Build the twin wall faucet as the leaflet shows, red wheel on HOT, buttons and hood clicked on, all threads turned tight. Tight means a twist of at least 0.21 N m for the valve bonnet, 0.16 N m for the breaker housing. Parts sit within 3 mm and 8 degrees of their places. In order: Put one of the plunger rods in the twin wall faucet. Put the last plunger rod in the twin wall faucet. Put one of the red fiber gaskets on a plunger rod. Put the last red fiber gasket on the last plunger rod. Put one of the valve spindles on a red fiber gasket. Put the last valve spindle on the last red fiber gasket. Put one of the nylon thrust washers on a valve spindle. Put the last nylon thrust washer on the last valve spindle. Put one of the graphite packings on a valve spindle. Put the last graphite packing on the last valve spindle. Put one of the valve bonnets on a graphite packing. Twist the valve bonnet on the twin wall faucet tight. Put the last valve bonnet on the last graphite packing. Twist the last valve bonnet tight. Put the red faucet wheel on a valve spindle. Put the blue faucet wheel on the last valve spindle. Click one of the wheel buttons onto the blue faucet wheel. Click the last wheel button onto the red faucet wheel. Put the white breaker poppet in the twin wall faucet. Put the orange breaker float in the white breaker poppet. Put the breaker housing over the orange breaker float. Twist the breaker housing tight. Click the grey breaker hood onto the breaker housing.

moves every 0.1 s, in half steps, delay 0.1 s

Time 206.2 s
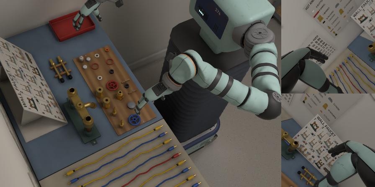C559 R476772486500600500415500448080t513490603i518589604m503590605e500750569 L534757392500600500586500551080t513510603i518411604m503410605e623735383

R517536509500484500500e506584501
R515542523498484500500e515602506
R510548540496486499500e528616515
R502552561496494501500e543624521
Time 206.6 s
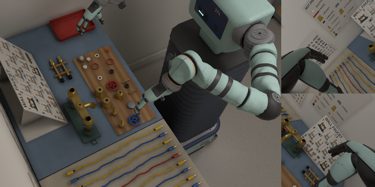C559 R479781489501600499422500438080t513490603i518589604m503590605e502767570 L534758391500600500586500551080t513510603i518411604m503410605e623735383

R495556584496502501500e558626528
R490558602498508502500e570616533
R491560610502514500500e574598532
R493554608506518499500e570576529
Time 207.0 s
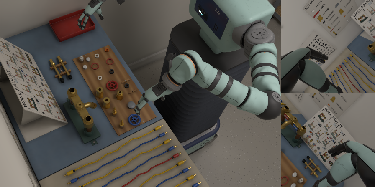C559 R477794508500600495420497440080t513490603i518589604m503590605e514794577 L534758392500600500586500551080t513510603i518411604m503410605e623735383

R497544593508516499500e559554524
R502528563508512499500e540532514
R503512531e517514507
R501502508
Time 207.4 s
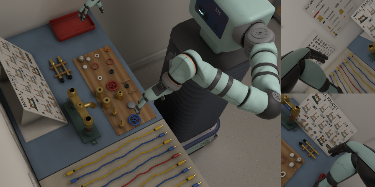C559 R477803526500600499414500448080t513490603i518589604m503590605e528807583 L534757392500600500586500551080t513510603i518411604m503410605e623735383

R500498500
hold
hold
hold
R504496501
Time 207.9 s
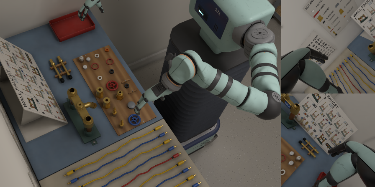C559 R476803526500600500414500449080t513490603i518589604m503590605e528807584 L534758391500600500586500551080t513510603i518411604m503410605e623735383

R506494501
hold
hold
hold
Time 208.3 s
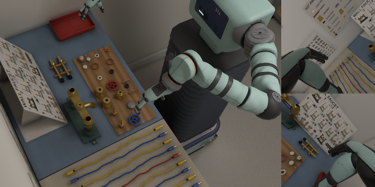C559 R477803526500600500414500448080t513490603i518589604m503590605e528807584 L534758391500600500586500551080t513510603i518411604m503410605e623735383

L501502504500502500500
L502516512498506498500
L502536523499514494500e486534496
L503554533499520494500e485560496
R502496500 L508570542497526493500e487582494
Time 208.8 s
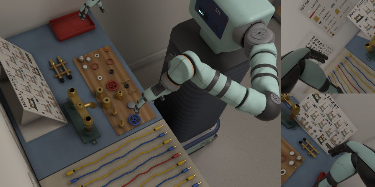C559 R477803526500600500414500448080t513490603i518589604m503590605e528807584 L534762394502600500589498546080t513510603i518411604m503410605e622739383

L515580545499530494500e490598498
L523582544501528496500e499610504
L534580540502526498500e515620510
L544578531504520503500e529626519
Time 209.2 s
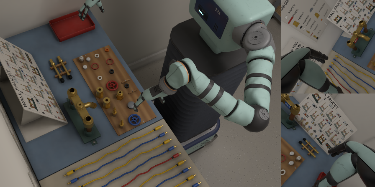C559 R477803526500600500414500448080t513490603i518589604m503590605e528807584 L536779403506600498596495526080t513510603i518411604m503410605e621759382

L552568518503514505500e542622527
L556560505503506505500e549612534
L555550497503500505500e553594539
L554540490502496502500e551574538
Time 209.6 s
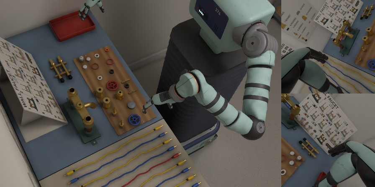C559 R477803526500600500414500448080t513490603i518589604m503590605e528807584 L547795408502600500599498515080t513510603i518411604m503410605e630786388

L546530489500496502500e543554533
L533520493498496500500e529534523
L517510497e513516510
L506502499
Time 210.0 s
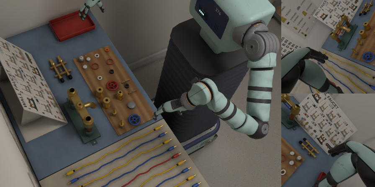C559 R477803526500600500414500448080t513490603i518589604m503590605e528807584 L557803405500600500598500518080t513510603i518411604m503410605e640799395

L502498500
hold
hold
hold
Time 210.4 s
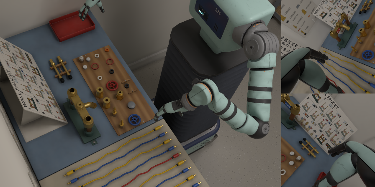C559 R477803526500600500414500448080t513490603i518589604m503590605e528807584 L557803405500600500598500518080t513510603i518411604m503410605e640799396

hold
L504494503
hold
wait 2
B503500500
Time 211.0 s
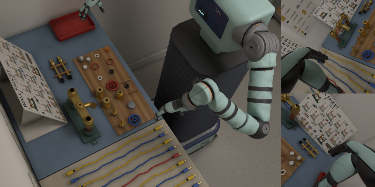C559 R477803526500600500414500448080t513490603i518589604m503590605e528807584 L557803405500600500598500518080t513510603i518411604m503410605e640799395

B513500499
B528500499
B540500498
B546500498
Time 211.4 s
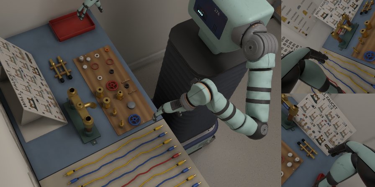C559 R474802525499600500414499449080t513490603i518589604m503590605e522807580 L554802404500600499598501518080t513510603i518411604m503410605e635799392

B544500498
B535499498
B520499499
hold
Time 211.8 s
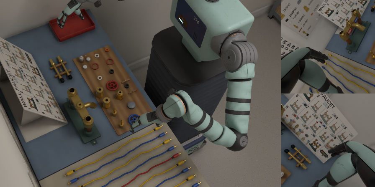C559 R453804513501600501414502449080t513490603i518589604m503590605e507807572 L533804392501600501598499518080t513510603i518411604m503410605e618799383

hold
hold
hold
hold
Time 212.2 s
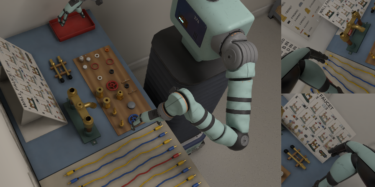C559 R456802516500600500414500449080t513490603i518589604m503590605e506807572 L536802394500600499598500517080t513510603i518411604m503410605e617799382

hold
hold
L507494505500500502500
hold
